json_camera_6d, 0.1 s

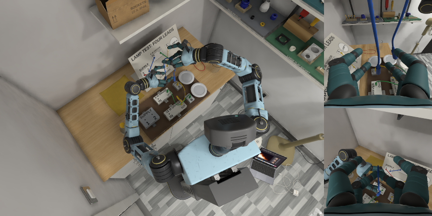R 34 -244 895, -84 -9 54, 31 -89 34, 66, tips 19 -41 131, 19 41 131, -19 6 127, -19 -5 127. L 24 -189 1065, 79 -39 47, 55 79 -28, 66, tips 19 41 131, 19 -41 131, -19 -25 131, -19 25 131. Base. Camera 1260, 0 -35 -94
{"right": {"position": [0.034, -0.244, 0.895], "rotation": [-0.445, -0.452, -0.773, 0.314, -0.887, 0.337], "gripper": 0.066, "thumb": [0.019, -0.041, 0.131], "index": [0.019, 0.041, 0.131], "middle": [-0.019, 0.006, 0.127], "ring": [-0.019, -0.005, 0.127]}, "left": {"position": [0.024, -0.189, 1.065], "rotation": [0.261, -0.479, -0.838, 0.555, 0.785, -0.276], "gripper": 0.066, "thumb": [0.019, 0.041, 0.131], "index": [0.019, -0.041, 0.131], "middle": [-0.019, -0.025, 0.131], "ring": [-0.019, 0.025, 0.131]}, "base": [0.000, 0.000, 0.000]}

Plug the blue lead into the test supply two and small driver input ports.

{"right": {"position": [0.034, -0.244, 0.895], "rotation": [-0.446, -0.451, -0.773, 0.314, -0.888, 0.337], "gripper": 0.066, "thumb": [0.019, -0.041, 0.130], "index": [0.019, 0.041, 0.131], "middle": [-0.019, -0.007, 0.121], "ring": [-0.019, 0.006, 0.121]}, "left": {"position": [0.026, -0.190, 1.065], "rotation": [0.260, -0.479, -0.838, 0.555, 0.785, -0.276], "gripper": 0.066, "thumb": [0.019, 0.041, 0.131], "index": [0.019, -0.041, 0.131], "middle": [-0.019, -0.025, 0.131], "ring": [-0.019, 0.025, 0.131]}, "base": [0.000, 0.000, 0.000]}
